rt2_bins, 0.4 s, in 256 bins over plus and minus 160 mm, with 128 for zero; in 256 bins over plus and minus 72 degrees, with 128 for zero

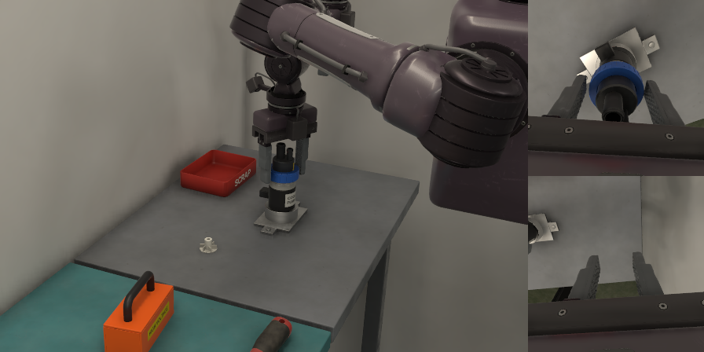R 445 -364 237, 0 0 -100, 0 -100 0, 38. L 440 -138 97, 0 0 -100, -52 -86 0, 67. Base. Camera -43 1059 668, 36 -84 -41, -91 -41 3

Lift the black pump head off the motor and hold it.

0 128 128 128 128 128 128 168 128 128 142 128 128 128 100 128 128 128
